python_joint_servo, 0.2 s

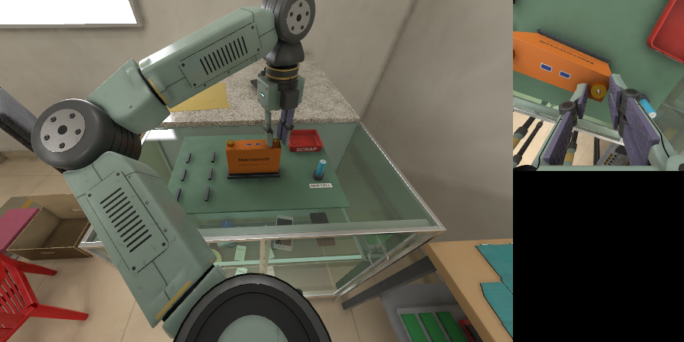R joints -48 110 64 106 62 108 -91, 632 -73 138, 0 -1 -100, 40 -92 0, 27. Torso joints 571. Base. Head -3 47. Camera 236 -4 433, 69 -3 -73, -5 -100 0
arm.servo_j([-0.841, 1.915, 1.112, 1.853, 1.087, 1.878, -1.580])
arm.gripper.move(0.027)
torso.move(0.571)
base.move(0.000, 0.000, 0.000)
head.move(-0.045, 0.813)

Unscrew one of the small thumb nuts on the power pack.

arm.servo_j([-0.832, 1.906, 1.110, 1.855, 1.098, 1.890, -1.091])
torso.move(0.573)
head.move(-0.046, 0.811)
